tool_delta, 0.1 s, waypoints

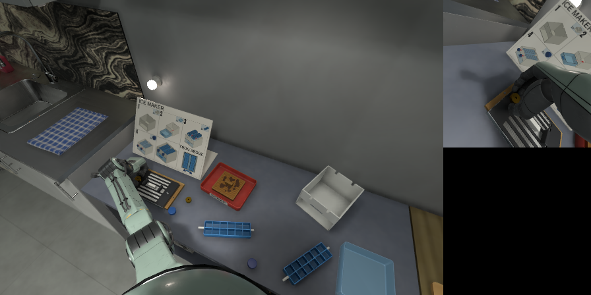R -397 838 580, 0 100 0, 7 0 100, 31, tips 19 31 148, 31 81 150, 8 81 150, -14 49 80. Base. Head -18 47. Camera 881, 0 73 68, 100 0 0

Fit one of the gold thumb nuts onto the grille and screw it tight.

R501499498500500460493t500507499i500496499m500496499r500500498 B500500500 E505500
